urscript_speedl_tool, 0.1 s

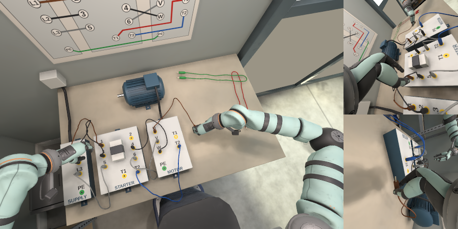R 156 721 196, -23 90 37, -85 0 -53, 0, tips 14 32 104, 13 50 105, 5 38 53. L -258 603 61, 0 100 0, -67 0 -74, 10, tips 13 -23 104, 13 -55 106, 6 -37 62. Base. Camera 781, 6 94 33, 100 -6 0

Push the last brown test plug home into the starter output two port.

speedl(in_tool([0.138, -0.002, 0.073, 0.00, 0.03, -0.04]), a=5) # right
rq_move(255) # right
set_thumb([0.000, 0.000, 0.000]) # right
set_index([0.000, 0.000, 0.000]) # right
set_middle([0.000, 0.000, 0.000]) # right
speedl(in_tool([0.000, 0.000, 0.000, 0.00, 0.00, 0.00]), a=5) # left
rq_move(223) # left
set_thumb([0.000, 0.000, 0.000]) # left
set_index([0.000, 0.000, 0.000]) # left
set_middle([0.000, 0.000, 0.000]) # left
set_base([0.000, 0.000, 0.00])
